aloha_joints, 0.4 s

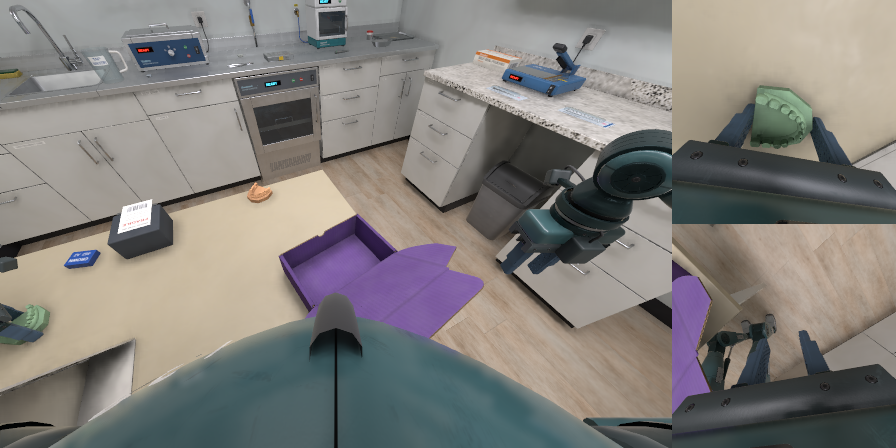R joints 76 84 -75 131 91 -93 46, 319 -332 992, -1 0 -100, 0 -100 0, 40. L joints 70 89 -108 62 111 -56 -64, 274 696 813, 1 1 -100, -50 -86 -1, 72. Torso joints 420. Base. Head 0 49. Camera 107 0 1345, 66 0 -75, 0 -100 0
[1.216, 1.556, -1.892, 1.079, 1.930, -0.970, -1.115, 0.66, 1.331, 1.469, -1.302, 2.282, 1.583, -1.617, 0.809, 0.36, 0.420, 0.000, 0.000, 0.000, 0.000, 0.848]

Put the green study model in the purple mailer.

[1.303, 1.659, -1.755, 1.193, 1.771, -1.149, -1.038, 0.51, 1.331, 1.468, -1.302, 2.281, 1.583, -1.617, 0.809, 0.36, 0.420, 0.000, 0.000, 0.000, 0.002, 0.848]
